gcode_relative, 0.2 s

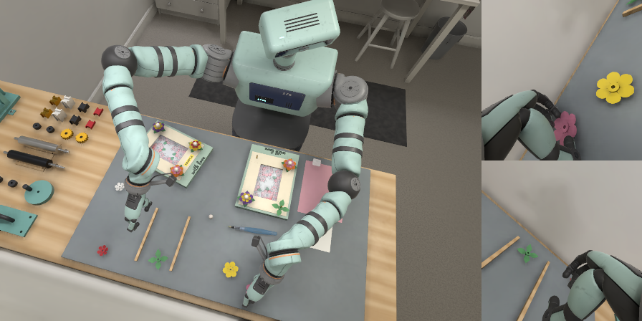R 643 -288 104, 0 0 -100, 99 -17 0, 21, tips 14 16 91, 14 63 91, 5 36 62. L 744 70 10, 1 0 -100, -95 32 -1, 21, tips 13 -15 90, 14 -62 91, 5 -37 58. Base. Camera 812 14 911, -46 -8 -88, -24 97 4

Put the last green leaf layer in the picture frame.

T1 G91 G1 X0.0 Y0.0 Z0.0 A0.0 B0.0 C0.0 S20.8
T2 G91 G1 X0.0 Y0.0 Z0.0 A0.0 B0.0 C0.0 S18.8
